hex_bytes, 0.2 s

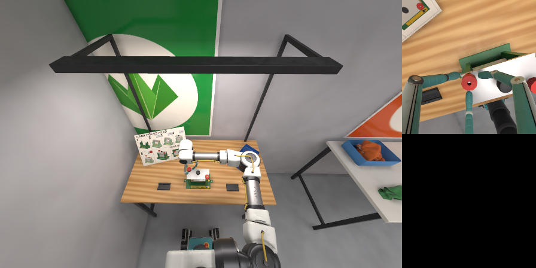R -93 956 471, 0 100 0, 66 0 -75, 45, tips 0 -29 199, 25 14 200, -25 15 199. Base. Camera 1119, 0 76 66, 100 0 0

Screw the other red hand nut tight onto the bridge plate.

8018008017FB7FF4F5CEA80085B8007A87CD7FF8587D6801800800800
